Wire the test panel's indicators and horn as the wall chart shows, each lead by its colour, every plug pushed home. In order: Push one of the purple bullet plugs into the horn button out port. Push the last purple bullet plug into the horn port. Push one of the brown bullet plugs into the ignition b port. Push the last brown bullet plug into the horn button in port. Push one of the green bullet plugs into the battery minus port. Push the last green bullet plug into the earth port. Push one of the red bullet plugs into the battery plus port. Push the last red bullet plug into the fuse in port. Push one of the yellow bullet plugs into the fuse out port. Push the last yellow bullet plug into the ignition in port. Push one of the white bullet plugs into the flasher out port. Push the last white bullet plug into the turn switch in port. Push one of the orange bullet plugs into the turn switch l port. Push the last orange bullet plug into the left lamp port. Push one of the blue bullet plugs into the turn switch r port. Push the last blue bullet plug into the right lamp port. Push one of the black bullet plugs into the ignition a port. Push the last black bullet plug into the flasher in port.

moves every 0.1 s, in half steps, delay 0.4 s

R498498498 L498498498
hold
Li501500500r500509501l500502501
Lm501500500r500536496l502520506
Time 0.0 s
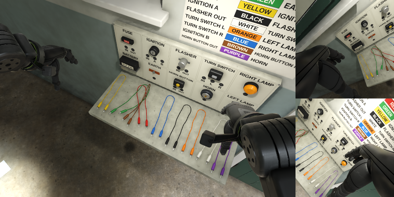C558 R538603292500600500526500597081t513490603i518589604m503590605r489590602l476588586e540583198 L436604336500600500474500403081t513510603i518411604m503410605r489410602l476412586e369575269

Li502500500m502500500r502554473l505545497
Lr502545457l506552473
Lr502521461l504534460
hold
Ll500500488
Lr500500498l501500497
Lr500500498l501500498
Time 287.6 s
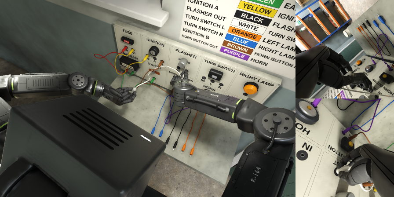C558 R533661383531499595471595511000t512536603i522550606m504541603r491536547l482535543e569605291 L478656355580524555450476583007t513473605i521454605m505452605r491464547l482465543e366616326

R499498492t500495500i498503499r500500503l500500501
R497498488502500500500i499501500m500501500r500500504l500500501
R494500480504498498500m500498500r500500504
R492502477506498497500i501499500r500500503l500500501
R492502475506498497500
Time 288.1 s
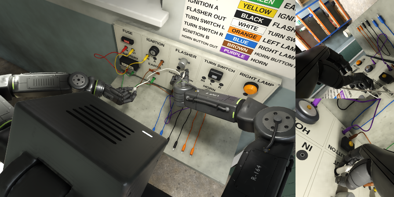C558 R533661383531499595471595511022t513523605i520556606m505558605r492534553l482533548e569605291 L478656356580524555450476583007t513473605i521454605m505452605r491464547l482465543e366616326

R494502476506498497500l501500501
R494502480r500500498
R497502486
hold
hold
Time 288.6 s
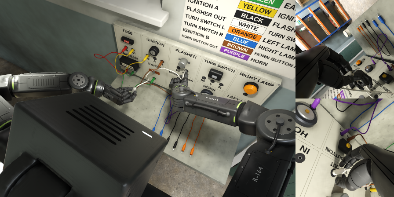C558 R532661379530495595472595514022t513522604i520556605m506557605r492534558l482533549e570606290 L478656356580524555450476583007t513473605i521454605m505452605r491464547l482465543e366616326

hold
R502498502
R502500504t500502500i500498500m500497500
R502500504t500504500i500495500m500494500
hold
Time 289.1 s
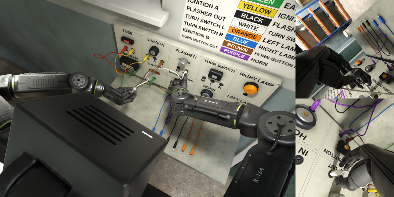C558 R531662378530494595473595514022t513522604i520556605m506557605r492534556l482533550e571607289 L478656356580524555450476583007t513473605i521454605m505452605r491464547l482465543e366616326

Rt500504500i500495500m500494499
R502498498t500503500i500495500m500494499
Rt500503500i500495500m500495500
Rt500503500i500495500m500495500
Rt500504500i499495500m500501500
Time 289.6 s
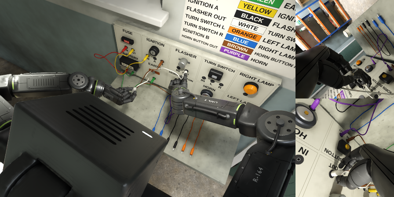C558 R531662379530494595473595514014t513526604i520552605m506551606r492534556l482533550e571607289 L478656356580524555450476583007t513473605i521454605m505452605r491464547l482465543e366616326

Rt500504500i499498500
Rt500502500i499500499
Rt500505498i499495498m499494498r500500499
Rt501511496i498491497m499490497r500500497l500500498
Rt501511496
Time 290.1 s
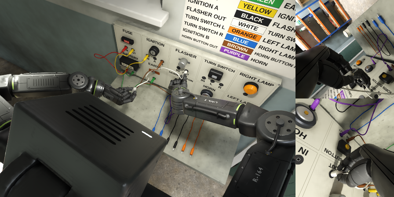C558 R531662379530494595473595514005t513530604i520546606m506547605r492534556l482533550e571607289 L478656356580524555450476583007t513473605i521454605m505452605r491464547l482465543e366616326

hold
Rt502514495i498492497m500492496r500500498l501500498
Rt502512496i499493497r500500498
Rr500500498l500500498
Rt501513495r500500498l500500498
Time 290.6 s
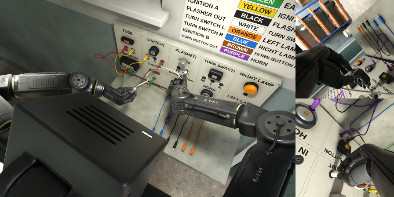C558 R532662379530494595473595514002t512531604i520545606m505546606r492534554l482533548e571607289 L478656356580524555450476583007t513473605i521454605m505452605r491464547l482465543e366616326

Rt501515494i498492497m499490495r500500498
R504498502t501517492i497492496m499490494r500500498l500501498
R507498505t501517493m499489494r500500498
R507498507r500501498
R509498511i498492497m499490495l500501499
R511498513
R513498515
R516498519t502517493r500501499
R516498521
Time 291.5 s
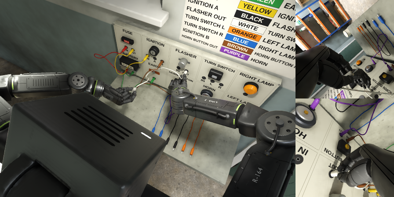C558 R531662379529494595473595514001t513531604i520544605m506546606r492534549l482534544e571608290 L478656356580524555450476583007t513473605i521454605m505452605r491464547l482465543e366616326

hold
hold
hold
hold
hold
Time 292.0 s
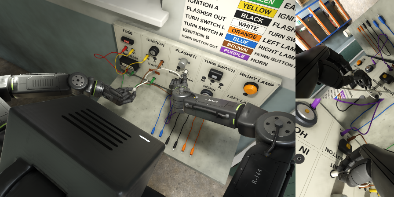C558 R532662380529495595473595514001t511532604i520543605m507547606r492535547l482535543e570608290 L478656355580524555450476583007t513473605i521454605m505452605r491464547l482465543e366616326

hold
R506496503t502510496i498495498m499493497
R502496498t500502500i500499500m500499500
R502496496t500499500i500501500m500501500
R502496496t500498500i500502500m500502500
R499496494t500498500i500502500m500502500
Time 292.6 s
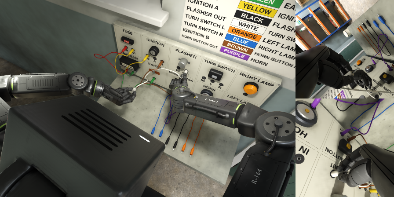C558 R532662380529495595473595514001t511532604i520543605m507547606r492535547l482535543e570608290 L478656355580524555450476583007t513473605i521454605m505452605r491464547l482465543e366616326

R497498488t500497500i500503500m500503500
R487498469t501493500i500510499m500508499r500500501l500499502 L502502496
R477498446500500502500i500512500m499508499r500499503l500498503e507494493 L503506494
R459496419493506515500i499509500m499505499l500498505 L505512493
R447494406485510532500t501498501i499503501m499501500r500499505 L505518491500502502500
